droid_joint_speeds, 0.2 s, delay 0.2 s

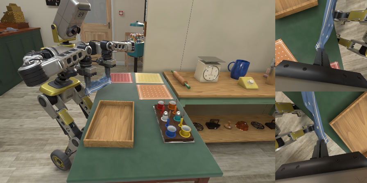R joints 96 36 -79 130 -77 98 7, 292 -98 146, 0 -1 -100, 100 -3 0, 2. L joints 93 34 -77 129 102 -100 5, 296 91 145, 0 0 -100, -100 2 0, 2. Torso joints 288. Base. Camera 908 -700 543, -38 80 -46, 89 45 4

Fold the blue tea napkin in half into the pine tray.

[-0.02, 0.06, 0.00, -0.09, -0.10, 0.02, -0.25, 1.00, 0.01, -0.06, -0.03, -0.09, -0.08, 0.00, 0.05, 1.00, 0.000, 0.000, 0.000, 0.00]
